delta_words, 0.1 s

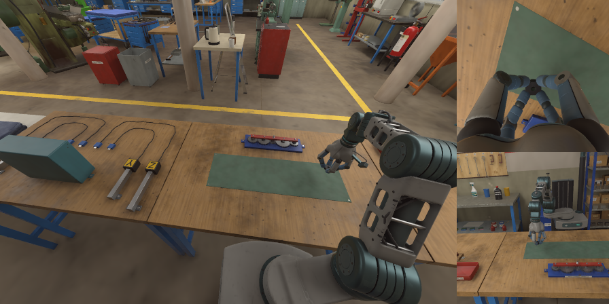R 481 614 466, 0 100 1, -88 -1 47, 25, tips 0 -21 157, 23 0 158, 0 22 157, -21 0 157. Base. Camera 697, 0 74 68, 100 0 0

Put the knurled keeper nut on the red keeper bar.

R left 33 up 13 away 38 tipnear 1 ccw 16 close 15t500520490i471500483m500471483r527500484 B500500500
